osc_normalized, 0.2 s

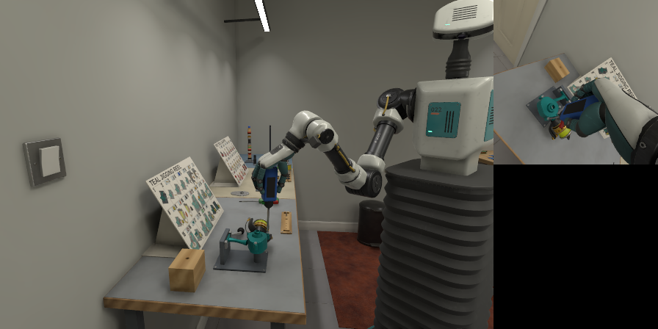R 553 -282 1042, -2 -13 -99, 90 -44 4, 36, tips 18 23 124, 21 73 126, 3 74 126, -14 74 122, -27 68 109. Base. Camera 1112 339 1300, -59 -78 -21, -79 61 -2

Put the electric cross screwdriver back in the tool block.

[0.041, -0.040, 0.000, 0.055, 0.064, 0.003, 0.57, -0.055, -0.005, 0.007, 0.004, 0.008, 0.000, 0.000, 0.000, 0.000, 0.006, -0.009, 0.000, 0.000, 0.000, 0.000, 0.000, 0.000, 0.000]
